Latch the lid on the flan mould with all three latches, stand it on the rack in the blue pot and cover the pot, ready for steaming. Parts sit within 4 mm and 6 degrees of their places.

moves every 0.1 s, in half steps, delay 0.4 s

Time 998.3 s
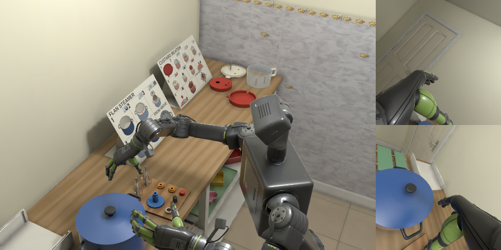C535 R444789570498600505402500478096t515488623i524606624m506607625r490540566l478539559e496779633 L481727461452500588585524546096t515512623i521394624m504394625r487393622l472396602e547807432

hold
hold
hold
hold
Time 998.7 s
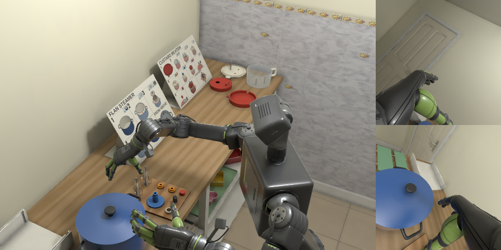C535 R444789570498600505402500478096t515488623i524606624m506607625r490540566l478539559e496779633 L481727461452500588585524546096t515512623i521394624m504394625r487393622l472396602e547807432

hold
hold
hold
hold
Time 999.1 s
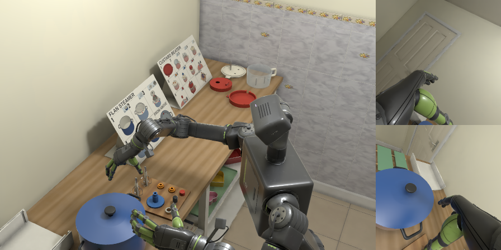C535 R444789570498600505402500478096t515488623i524606624m506607625r490540566l478539559e496779633 L481727461452500588585524546096t515512623i521394624m504394625r487393622l472396602e547807432

hold
hold
hold
hold
